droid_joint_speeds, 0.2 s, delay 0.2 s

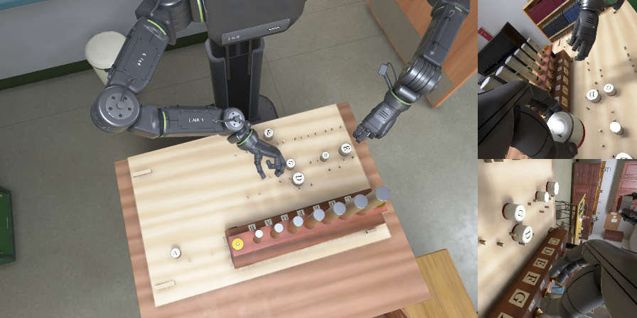R joints 94 40 -127 126 -2 -43 35, 485 -56 142, 77 -7 -64, 7 100 -3, 27, tips 13 19 104, 20 59 106, 5 59 105, -8 34 55, -17 33 50. L joints 93 69 -93 116 102 -54 -17, 466 207 243, -1 0 -100, -50 87 0, 35, tips 13 -15 104, 20 -62 106, 5 -62 105, -9 -36 47, -18 -35 42. Torso joints 876. Base. Camera 753 -219 1133, -32 8 -94, 27 96 -1

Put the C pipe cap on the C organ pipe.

[0.16, -0.16, -0.09, 0.10, 0.70, 0.28, 0.05, 0.67, 0.000, 0.000, 0.000, 0.000, 0.000, 0.000, 0.000, 0.000, 0.000, 0.000, 0.000, 0.000, 0.000, 0.000, 0.000, 0.41, -0.56, -0.09, -0.72, 0.04, -0.19, 0.41, 0.74, 0.000, 0.000, 0.000, 0.000, 0.000, 0.000, 0.000, 0.000, 0.000, 0.000, 0.000, 0.000, 0.000, 0.000, 0.000, -0.009, 0.000, 0.000, 0.00]
